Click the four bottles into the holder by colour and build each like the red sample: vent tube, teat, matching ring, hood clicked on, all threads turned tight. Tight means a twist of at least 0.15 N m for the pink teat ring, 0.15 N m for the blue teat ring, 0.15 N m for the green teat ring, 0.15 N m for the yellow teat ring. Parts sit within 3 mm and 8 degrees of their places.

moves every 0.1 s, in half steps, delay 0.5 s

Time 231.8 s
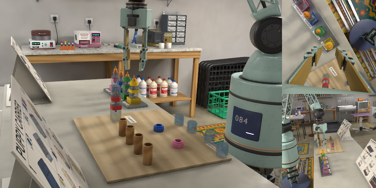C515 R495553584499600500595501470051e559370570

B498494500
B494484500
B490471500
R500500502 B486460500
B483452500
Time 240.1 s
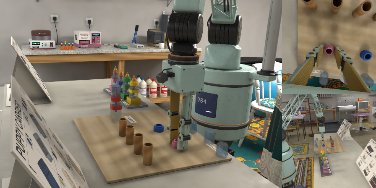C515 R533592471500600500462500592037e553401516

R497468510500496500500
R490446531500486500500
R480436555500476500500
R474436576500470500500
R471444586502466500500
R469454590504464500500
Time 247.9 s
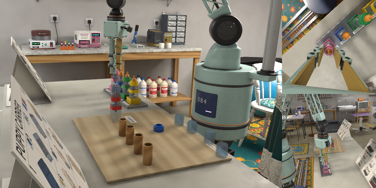C515 R470570639499600500451500413037e518377632

R500502500500580500500
R500502500500582500500
R500502500500582500500
R500502500500582502500
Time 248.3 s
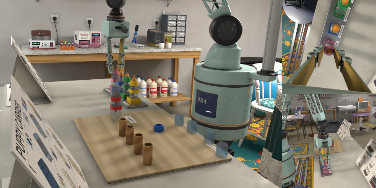C515 R470570639499600501410500457037e517377632

R498502500500580500500
R498502500500580500500
R498502500500582500500
R500502500500582502500
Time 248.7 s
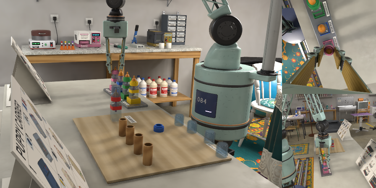C515 R470570639500600501401500516037e517377632

R500502500500580502500
R500502502500580502500
R500502502500582500500
R500502500500584500500
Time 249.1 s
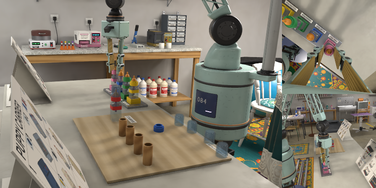C515 R469570639501600501434500575037e517378632

R500502500500586500500
R500502500500584500500
R500502500500584500500
R500502500500584500500
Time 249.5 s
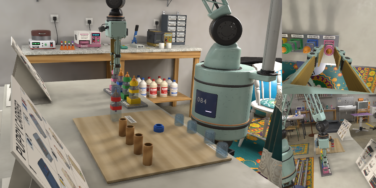C515 R469570639500600500490500599037e517378632

R500502500500584500500
R500502500500584500500
R500502500500582500500
R500502500500582502500
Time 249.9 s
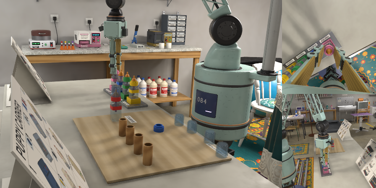C515 R470570639500600500544500590037e517378632

R500502500498582502500
R500502500498582500500
R498502500500580500500
R500502500500580500500
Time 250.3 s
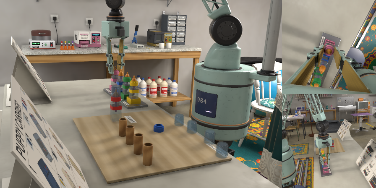C515 R470570639500600500588500547037e517378632

R500502500500582502500
R500502500500582502500
R500502500500582500500
R500502500500580500500
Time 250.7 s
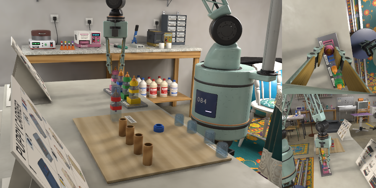C515 R470570639500600500598500480037e517378633

R500502500500580500500
R500502500500582500500
R500502500500582500500
R500502500500562502510
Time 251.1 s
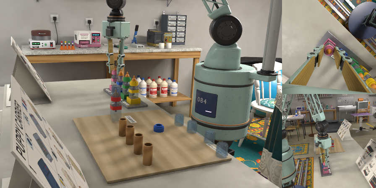C515 R470570639500600500574500432037e517378633

R500502500500530500509
hold
R498502500500500500500
R500500500500482500500
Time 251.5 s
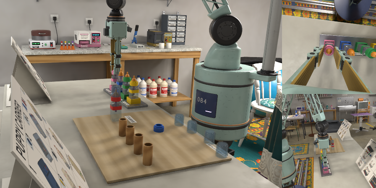C515 R470570639500600500521500402037e517378633

R500500500500450500500
R500500500500428500500
R500500500500420500500
R500500500500418500500
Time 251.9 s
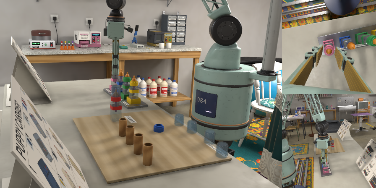C515 R470571639499600500509500400046e516378633

R500500500500418500500
R500498500500418500500
R500500500500418500500
R500500500500420500500
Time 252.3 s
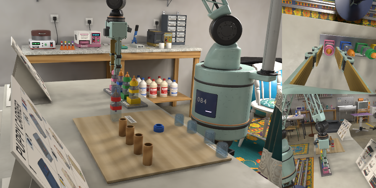C515 R470571639499600500552500415046e516378633

R500500500500420500500
R500500500500418500500
R500500500500418500500
R500500500500418500500
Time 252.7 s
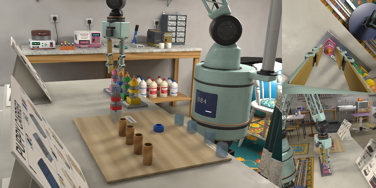C515 R470571639500600499595500468046e516378633

R500500500500420500500
R500500500502420500500
R500500500502420500500
R500500500500418500500
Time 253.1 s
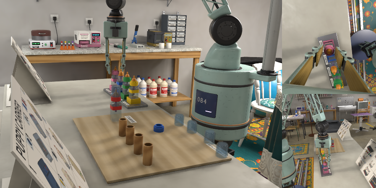C515 R470571639500600499598500521046e516378633

R500500502500418500500
R500500500500418500500
R500500500500418500500
R500500500500420500500
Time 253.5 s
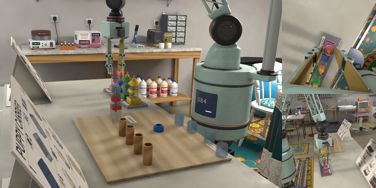C515 R470571639500600500568500573046e516378632

R500500500500420500500
R500498500500418500500
R500500500502418500500
R500500500502420500500
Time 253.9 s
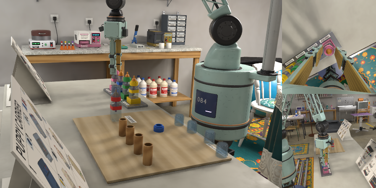C515 R470571639500600500505500600046e516378632

R500500500500420500500
R500500500500418500500
R500500500500418500500
R500500500500420500500
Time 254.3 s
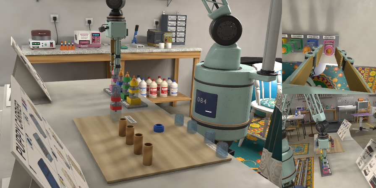C515 R470570639500600500453500588046e516378632

R500500500500418500500
R500500500502418500500
R500500500502418500500
R500498500500420500500
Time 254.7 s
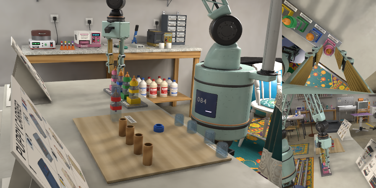C515 R470570639499600500408499539046e517378632

R500500500500420500500
R500500500500418500500
R500500500500418500500
R500500500500420500500
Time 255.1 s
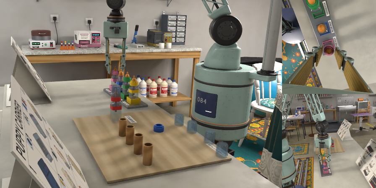C515 R470570639499600501402499478046e517378632

R500500500500422500500
R500500500500440500500
R500500500500472500500
R500500500
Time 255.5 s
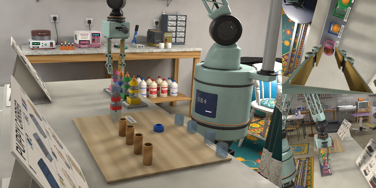C515 R470570639499600500427499431046e517377632

R500500500500500500500
R500500500500500500488
hold
hold
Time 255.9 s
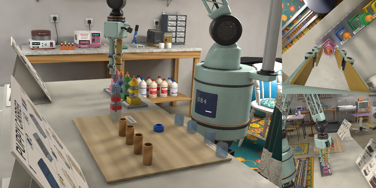C515 R470570639499600500462500407046e517377633

hold
hold
R500500500500500500496
hold
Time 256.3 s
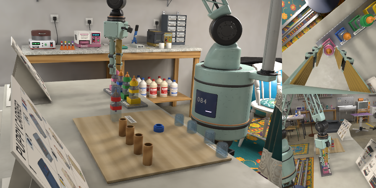C515 R470570639499600500462500407037e517377632

hold
R500500500500534500500
R500500500500566500500
R500500500500578500500
R500502500500578500500
R500502500500580500500
R500502500500580500500
R500502500500578500500
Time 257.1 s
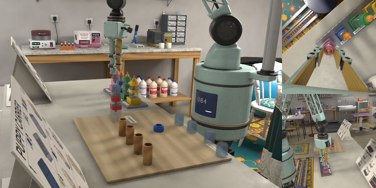C515 R470570639499600500447500415037e517377632

R500502500500580500500
R500502500500580500500
R500502500500580500500
R500502500500582500500
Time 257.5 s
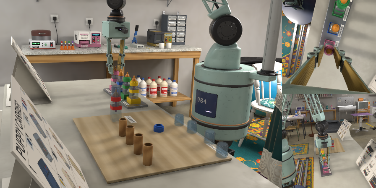C515 R470570639499600501409499459037e517378632

R500502500500582500500
R500502500500582500500
R500502500500582500500
R500502500500582502500
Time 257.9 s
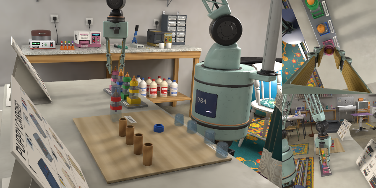C515 R470571639500600501403499526037e516378632

R500502500500582502500
R500502500500582500500
R498502500500582500500
R498502500500582500500
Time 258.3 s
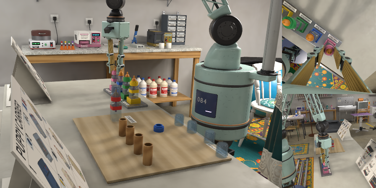C515 R470571639500600501436500577037e516378632

R500502500500582502500
R500502500500582502500
R500502500498582500500
R498502500498582500500
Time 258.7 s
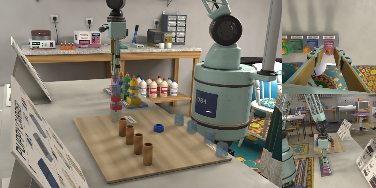C515 R470571639500600501493499600037e516378632

R498502502498582500500
R500502500500582502500
R500502500500582502500
R500502500500582502500
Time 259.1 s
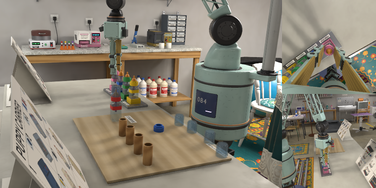C515 R470571639500600501546500589037e516378632

R500502502500582500500
R500502500500582500500
R500502500500582500500
R500502500500582500500
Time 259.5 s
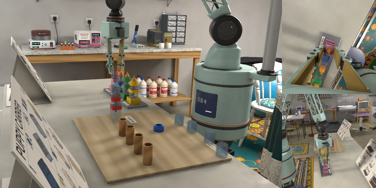C515 R470571639500600500589500546037e516378633

R500502502500582500500
R500502502500582502500
R500502500500582502500
R500502500500580500500
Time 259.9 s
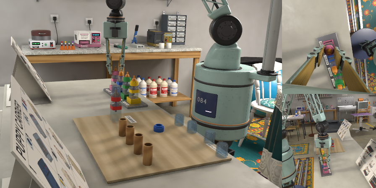C515 R470571639500600500598500478037e516378632

R500502500500578500500
R500502500500578500500
R500502500500574500510
R500502500500546500509
